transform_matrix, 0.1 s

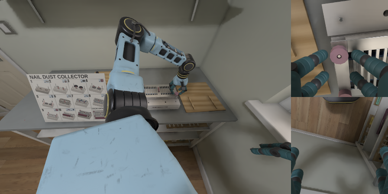R 411 -21 275, 0 0 -100, 0 100 0, 112, tips 19 -66 131, 19 66 131, -19 66 131, -19 -66 131. L 423 462 101, 4 8 -100, -92 39 0, 32, tips 19 24 131, 19 -24 131, -19 -24 131, -19 24 131. Base. Head 72 49. Camera 77 77 578, 20 63 -75, 95 -30 0
right matrix: -1.000 0.000 -0.002 0.411 0.000 1.000 -0.001 -0.021 0.002 -0.001 -1.000 0.275; gripper: 0.112; thumb: 0.019 -0.066 0.131; index: 0.019 0.066 0.131; middle: -0.019 0.066 0.131; ring: -0.019 -0.066 0.131
left matrix: -0.390 -0.920 0.036 0.423 -0.917 0.392 0.076 0.462 -0.084 -0.003 -0.996 0.101; gripper: 0.032; thumb: 0.019 0.024 0.131; index: 0.019 -0.024 0.131; middle: -0.019 -0.024 0.131; ring: -0.019 0.024 0.131
base: 0.000 0.000 0.000
head: 1.262 0.851

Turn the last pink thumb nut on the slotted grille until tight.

right matrix: -1.000 0.000 -0.001 0.411 0.000 1.000 -0.001 -0.022 0.001 -0.001 -1.000 0.275
left matrix: 0.257 -0.966 -0.019 0.411 -0.963 -0.257 0.081 0.463 -0.083 -0.002 -0.997 0.101
